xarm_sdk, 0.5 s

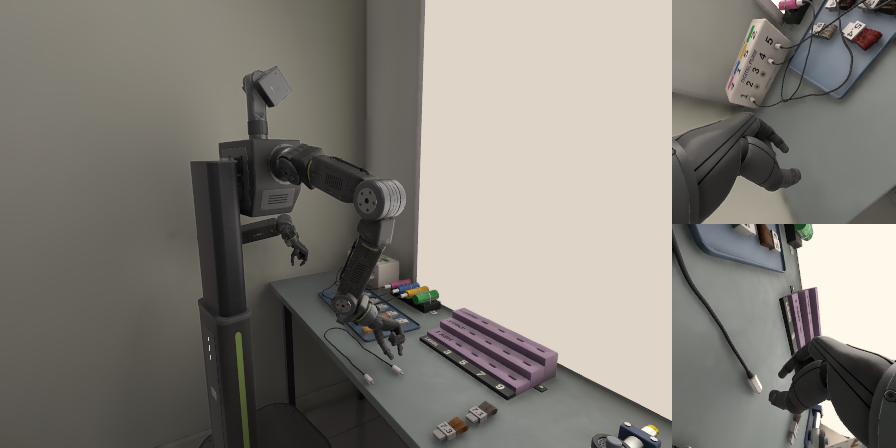R 166 -503 52, -6 -57 -82, 100 -10 -1, 10, tips 12 24 104, 13 55 106, 5 36 62, -9 34 55, -18 33 50. L 283 161 121, -11 33 -94, -95 24 20, 14, tips 13 -20 105, 13 -58 105, 6 -37 63, -9 -34 55, -18 -33 49. Base. Camera -474 -1055 574, 61 77 -19, 78 -63 -2
right.set_servo_cartesian([166.1, -503.4, 52.0, -179.6, 35.0, 84.8])
right.set_gripper_position(102)
right.move_thumb(12.1, 23.7, 104.1)
right.move_index(13.0, 55.4, 105.7)
right.move_middle(5.5, 36.4, 61.9)
right.move_ring(-8.5, 33.8, 55.2)
right.move_little(-17.9, 32.7, 50.0)
left.set_servo_cartesian([282.9, 161.3, 120.9, 168.2, 16.5, -107.4])
left.set_gripper_position(151)
left.move_thumb(12.5, -20.4, 104.7)
left.move_index(12.6, -57.9, 105.3)
left.move_middle(5.6, -36.8, 62.7)
left.move_ring(-8.7, -33.7, 55.4)
left.move_little(-18.3, -33.4, 49.5)
base.move(0.0, 0.0, 0.0)

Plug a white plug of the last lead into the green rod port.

right.set_servo_cartesian([167.1, -503.3, 16.4, -180.1, 34.9, 83.9])
right.set_gripper_position(59)
right.move_thumb(12.6, 26.7, 105.1)
right.move_index(13.0, 50.5, 105.7)
right.move_middle(5.4, 36.7, 61.7)
right.move_ring(-8.6, 33.8, 54.4)
right.move_little(-17.6, 32.7, 50.1)
left.set_servo_cartesian([282.9, 161.3, 120.8, 168.2, 16.4, -107.4])
left.set_gripper_position(146)
left.move_thumb(12.6, -20.5, 104.7)
left.move_index(12.6, -57.5, 105.2)
left.move_middle(5.5, -36.9, 62.8)
left.move_ring(-8.7, -34.0, 55.0)
left.move_little(-17.6, -33.5, 48.8)
base.move(0.0, 0.1, 0.0)
